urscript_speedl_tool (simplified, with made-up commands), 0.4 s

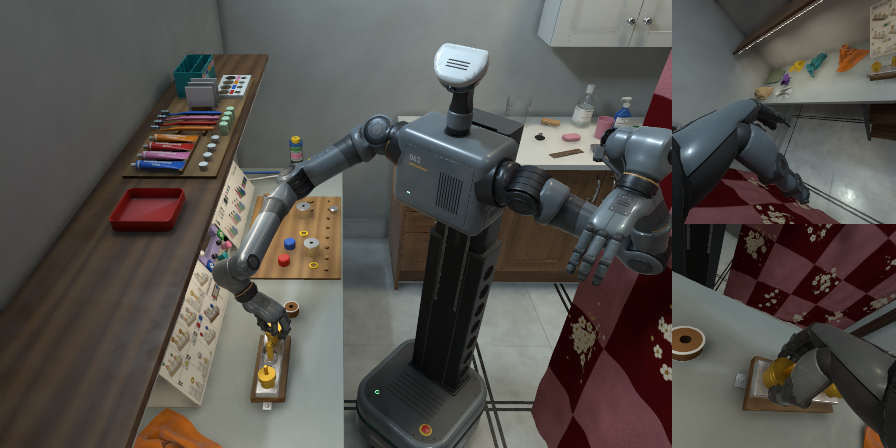R -176 1076 951, 0 100 -1, 93 0 -37, 42, tips 17 17 124, 26 75 125, 6 75 125, -13 40 67. L 485 613 725, 0 100 0, 69 0 72, 96, tips 17 13 122, 29 -106 123, 6 -107 125, -18 -107 121. Base. Camera 1158, 0 60 80, 100 0 0

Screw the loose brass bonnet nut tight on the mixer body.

right: speedl(in_tool([-0.001, -0.001, -0.001, 0.01, -0.01, -0.36]), a=5)
right: rq_move(191)
right: set_thumb([0.003, 0.031, -0.006])
right: set_index([-0.002, -0.013, -0.002])
right: set_middle([0.000, -0.015, -0.006])
right: set_ring([0.000, 0.000, -0.007])
left: speedl(in_tool([0.000, 0.000, 0.000, 0.00, 0.00, 0.00]), a=5)
left: rq_move(0)
left: set_thumb([0.000, 0.000, 0.000])
left: set_index([0.000, 0.000, 0.000])
left: set_middle([0.000, 0.000, 0.000])
left: set_ring([0.000, 0.000, 0.000])
set_base([0.000, 0.000, 0.000])
